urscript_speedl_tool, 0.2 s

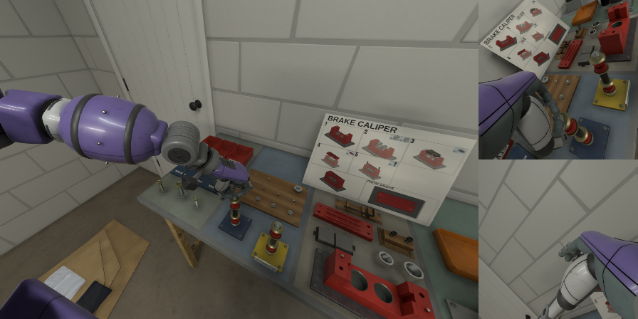R 344 53 215, -75 9 66, 63 -21 75, 96, tips 15 -12 123, 21 106 124, 4 106 125, -13 107 122. L -12 372 289, -1 100 0, -95 -1 -31, 3, tips 18 -33 106, 18 -59 108, 6 -44 64, -10 -41 57. Base. Camera 520, 0 63 78, 100 0 0

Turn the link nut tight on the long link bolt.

speedl(in_tool([0.000, 0.000, 0.000, 0.00, 0.00, 0.00]), a=5) # right
rq_move(0) # right
set_thumb([0.000, 0.000, 0.000]) # right
set_index([0.000, 0.000, 0.000]) # right
set_middle([0.000, 0.000, 0.000]) # right
set_ring([0.000, 0.000, 0.000]) # right
speedl(in_tool([-0.001, -0.003, 0.000, -0.02, -0.02, 1.29]), a=5) # left
rq_move(255) # left
set_thumb([0.000, 0.000, 0.000]) # left
set_index([0.000, 0.000, 0.000]) # left
set_middle([0.000, 0.000, 0.000]) # left
set_ring([0.000, 0.000, 0.000]) # left
set_base([0.000, 0.000, 0.00])
